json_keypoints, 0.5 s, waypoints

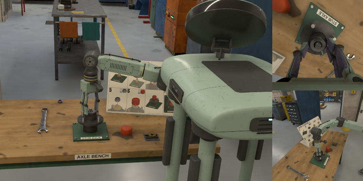R 690 376 124, 0 0 -100, -48 88 0, 53. Base. Camera -934 508 864, 91 -20 -37, -19 -98 5
{"arm": {"points": [690.0, 375.5, 243.9, 707.3, 343.8, 123.8, 672.0, 407.6, 124.0]}, "base": [0.0, 0.0, 0.000]}

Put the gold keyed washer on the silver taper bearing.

{"arm": {"points": [689.1, 373.9, 266.9, 706.6, 342.4, 146.8, 671.1, 406.0, 147.0]}, "base": [0.0, -0.2, 0.000]}
